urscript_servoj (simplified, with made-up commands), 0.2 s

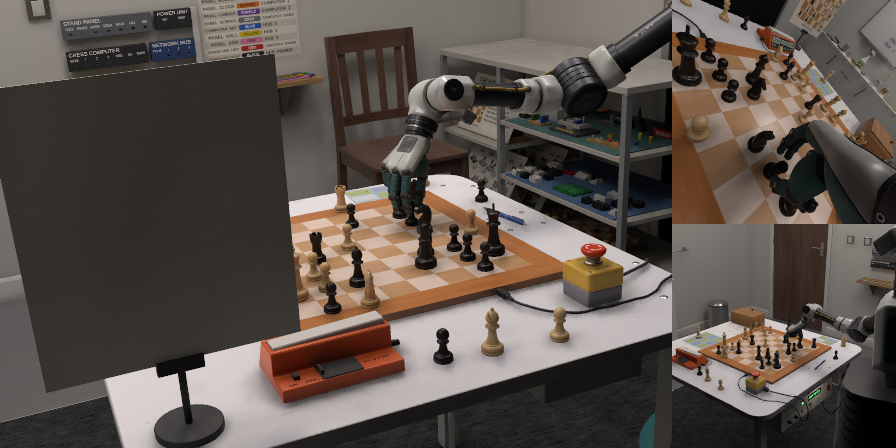R joints 35 41 63 53 -68 -32, 553 -526 58, 0 0 -100, 98 21 0, 32, tips 15 23 124, 24 70 125, 6 70 125, -10 41 62, -22 40 55. Torso joints 306. Base. Camera 1660 635 591, -58 -74 -33, -77 63 -7
servoj([0.6149, 0.7095, 1.0972, 0.9249, -1.1818, -0.5543])
rq_move(170)
set_thumb([0.015, 0.023, 0.124])
set_index([0.024, 0.070, 0.125])
set_middle([0.006, 0.070, 0.125])
set_ring([-0.010, 0.041, 0.062])
set_little([-0.022, 0.040, 0.055])
set_torso([0.306])
set_base([0.000, 0.000, 0.0000])

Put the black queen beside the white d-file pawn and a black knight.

servoj([0.6269, 0.7194, 1.1659, 0.9095, -1.2391, -0.4959])
rq_move(157)
set_thumb([0.015, 0.021, 0.124])
set_index([0.023, 0.073, 0.125])
set_middle([0.006, 0.073, 0.125])
set_ring([-0.010, 0.041, 0.064])
set_little([-0.021, 0.040, 0.057])
set_base([0.000, 0.000, 0.0001])
